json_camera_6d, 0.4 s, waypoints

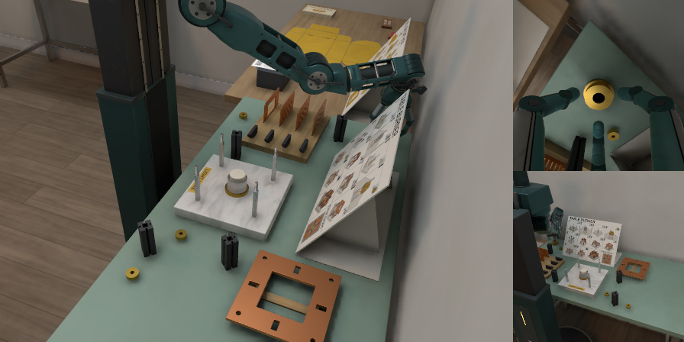R 412 -138 1364, -6 78 62, -16 60 -78, 64, tips 0 -40 152, 35 20 153, -35 20 153. Base. Camera 768, 5 -78 -62
{"arm": {"position": [0.412, -0.138, 1.364], "rotation": [0.985, 0.146, -0.094, -0.164, 0.604, -0.780], "gripper": 0.064, "thumb": [0.000, -0.040, 0.152], "index": [0.035, 0.020, 0.153], "middle": [-0.035, 0.020, 0.153]}, "base": [0.000, 0.000, 0.000]}

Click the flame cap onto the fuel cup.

{"arm": {"position": [0.411, -0.116, 1.381], "rotation": [0.985, 0.146, -0.095, -0.165, 0.604, -0.779], "gripper": 0.064, "thumb": [0.000, -0.040, 0.152], "index": [0.035, 0.021, 0.153], "middle": [-0.036, 0.020, 0.153]}, "base": [0.000, 0.000, 0.000]}
